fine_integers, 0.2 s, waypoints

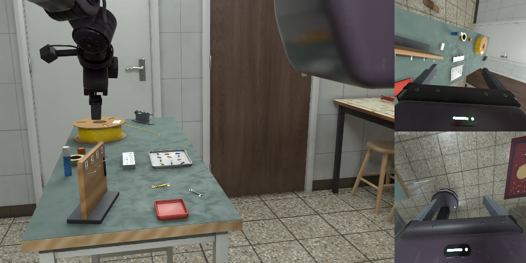R 550 -346 352, 0 0 -100, 0 -100 0, 110. L 553 409 269, 75 13 -65, 65 5 76, 110. Camera -351 287 397, 96 -12 -24, -12 -99 -1
54979,-34629,35199,31405,6,-35,11000,55279,40930,26946,16497,18333,8896,11000

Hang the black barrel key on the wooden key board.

54896,-34649,35184,31414,6,-21,11000,57973,39342,24069,19438,16428,12782,11000
